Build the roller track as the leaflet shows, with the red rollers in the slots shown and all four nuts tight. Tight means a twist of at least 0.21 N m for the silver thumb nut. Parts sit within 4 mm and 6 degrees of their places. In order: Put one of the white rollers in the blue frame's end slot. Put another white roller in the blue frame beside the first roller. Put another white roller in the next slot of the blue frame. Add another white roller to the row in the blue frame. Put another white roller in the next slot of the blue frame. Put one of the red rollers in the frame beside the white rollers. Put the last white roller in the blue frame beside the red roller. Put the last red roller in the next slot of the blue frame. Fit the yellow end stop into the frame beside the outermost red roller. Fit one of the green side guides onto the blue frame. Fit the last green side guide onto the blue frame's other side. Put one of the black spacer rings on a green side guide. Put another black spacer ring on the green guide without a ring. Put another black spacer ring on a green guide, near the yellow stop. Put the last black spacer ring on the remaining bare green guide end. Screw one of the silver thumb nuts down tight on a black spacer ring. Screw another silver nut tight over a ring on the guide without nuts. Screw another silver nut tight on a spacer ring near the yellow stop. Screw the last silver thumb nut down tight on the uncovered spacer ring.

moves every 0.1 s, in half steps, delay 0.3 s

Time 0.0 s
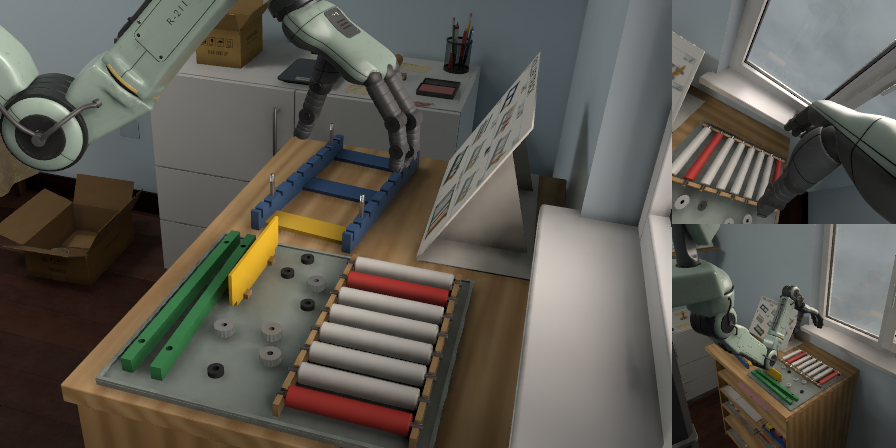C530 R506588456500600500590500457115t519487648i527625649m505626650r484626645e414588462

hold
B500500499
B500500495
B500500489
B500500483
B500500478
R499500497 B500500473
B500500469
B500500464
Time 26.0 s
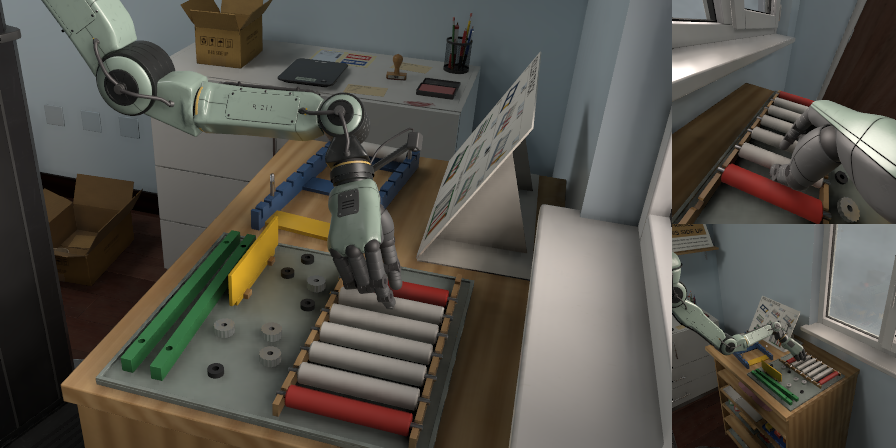C530 R523655473540591488471500404016t519532648i521580650m508553589r487549580e422597532

hold
hold
R498504499i500499500
R500506500
Rt500505499i501494498m500500499r500500499
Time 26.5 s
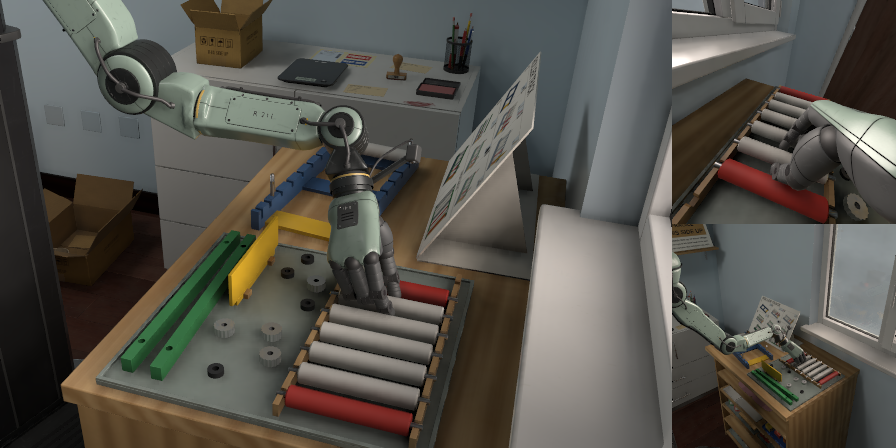C530 R524659473541591488471500404013t520534648i521579650m508553589r487549580e423596532

Rt500512497i501488496m500499496r500500496
Rt501517496i502483495
Rm500500496r500500496
Rm500500496r500500497
Rt501516495m500500496r500500497
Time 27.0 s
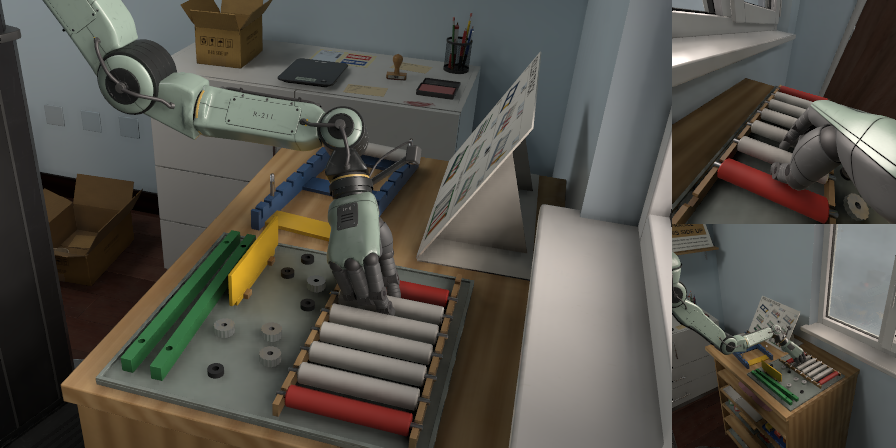C530 R524659473540591488471500404010t520535648i521576649m508552586r487549576e423596532

Rm500500496r500500497
R500502500m500500496r500501497
R498490499
R498474499m500500497r500501497
R501460498t501510498i502489497m500501497r500501497
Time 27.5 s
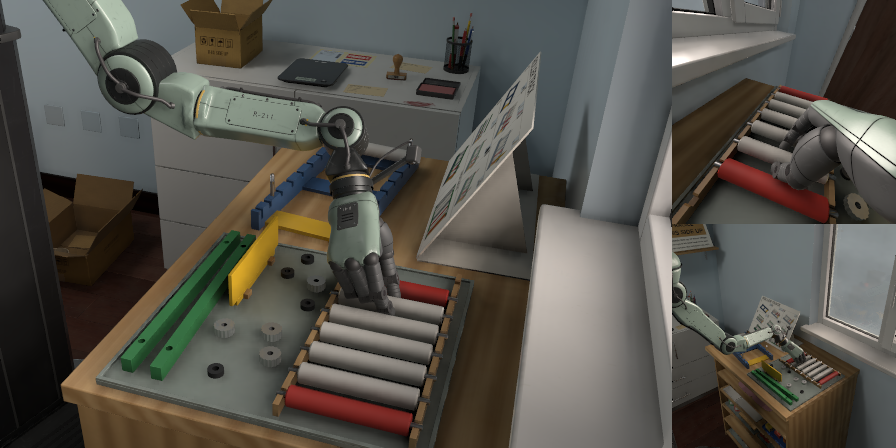C530 R524659473540591488471500404010t520535648i521576649m508552580r487549572e423596532

R499450502t501505499i501494499
R499432511t501507498i501492498m500501498r500501498
R500420524501502498500t501510497i501490497r500501499
R498434556503502499500t502512497i502488496
R497458587504502500500t502514497i502486496
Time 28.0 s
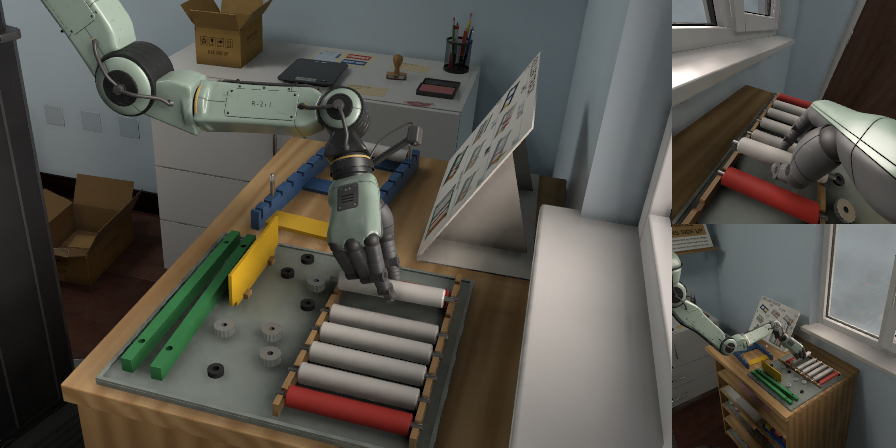C530 R523645475541590488471500404011t519535648i521576650m509554576r487551568e422597532

R496478602505502498500t502516496i502485495
R497488605505502498500t502517495i502484495
R496496607507504499500t502518495i503482495
R496500607507504499500
R496502607507502499500
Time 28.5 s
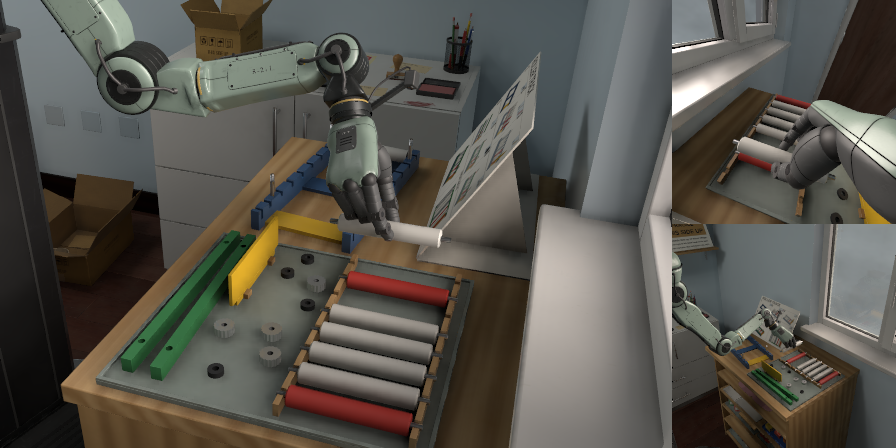C530 R523636497542590490469504405010t520536648i521576649m509554575r487551567e420599541

R496502607507502499500
R495500608505502498500
R497500609505502498500
R496500607507502499500t502516496i502484495
R496500607507502499500
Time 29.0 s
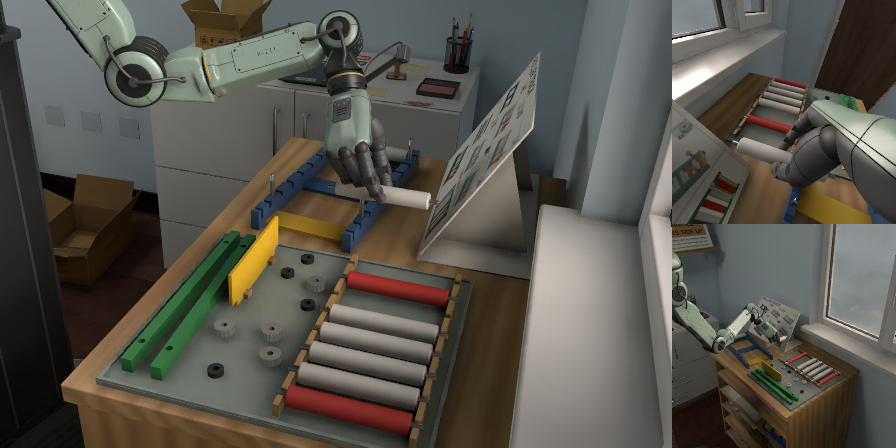C530 R521636526544590494466510406010t519536648i521576650m509554575r487551567e419600551

R496500607507502499500
R497500605507502499500
R495500604507502499500t502515496i502485495
R494500606507500499500t502514496
R494498606507500499500i502486496
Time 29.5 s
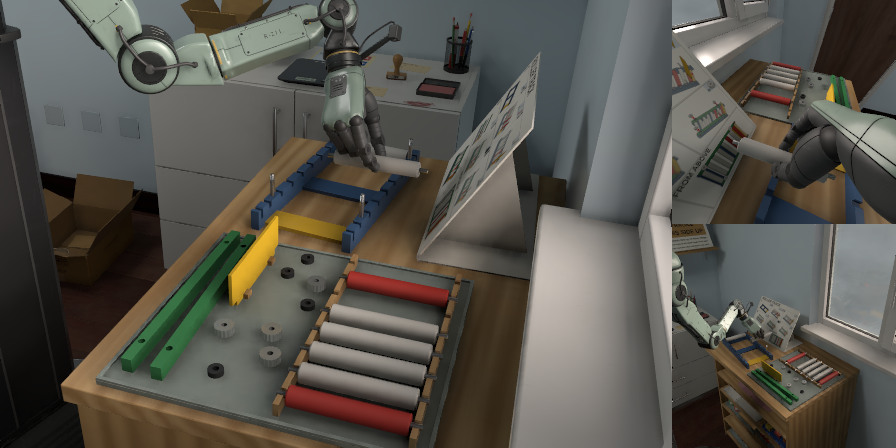C530 R521636556545589497464515408010t519536648i521576650m509554575r487551567e421597563

R495500604507502499500
R497506605507502499500
R496514602505502498500
R495534586505502498500
R496552565
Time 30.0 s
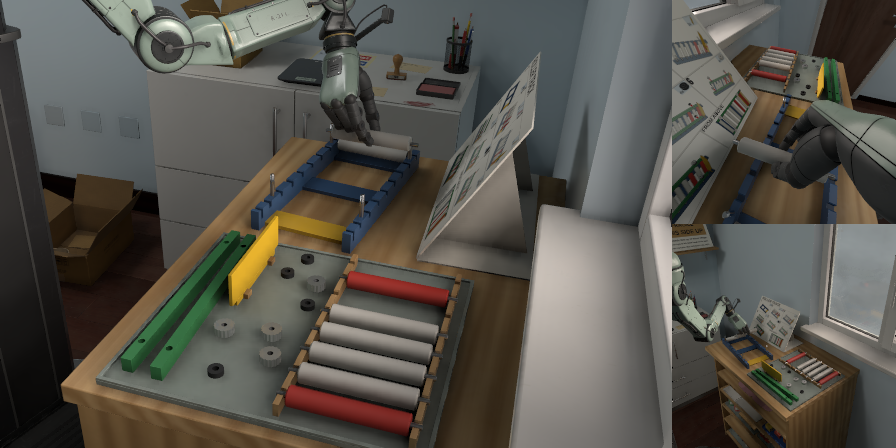C530 R519637588547588502463521410010t519536648i521576650m509554575r487551567e425591575

R498556532504500500500
R499548511
R499528497
R499506497
hold
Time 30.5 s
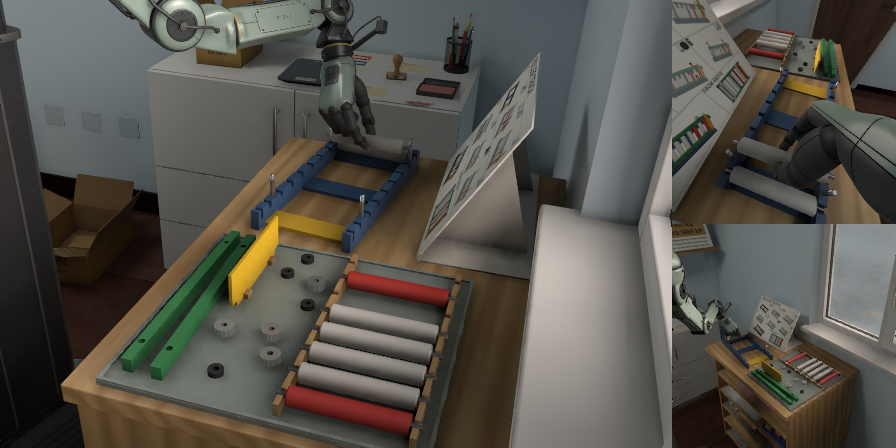C530 R519650601548588503462524411010t519536648i521576650m509554575r487551567e427586583

hold
hold
hold
R499500497
R500500496
R499498497
